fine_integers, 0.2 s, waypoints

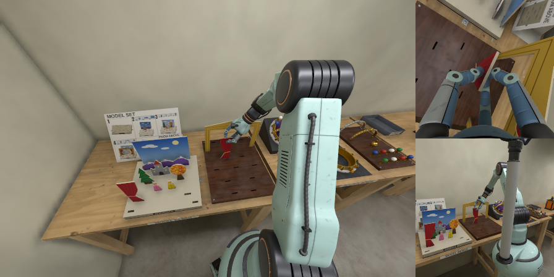R 493 -133 162, 15 52 -84, 97 -26 2, 1, tips 0 -10 146, 5 5 146, -7 5 145. Base. Camera 43 178 700, 65 -28 -70, -39 -92 0
49282,-13278,16196,-21613,-16688,-6556,101,0,-1015,14637,461,521,14623,-662,516,14481,0,0,0

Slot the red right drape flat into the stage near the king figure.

49293,-13278,16215,-21615,-16692,-6561,2122,0,1406,13178,-1981,-1199,12333,1678,-1010,12535,-7,9,0
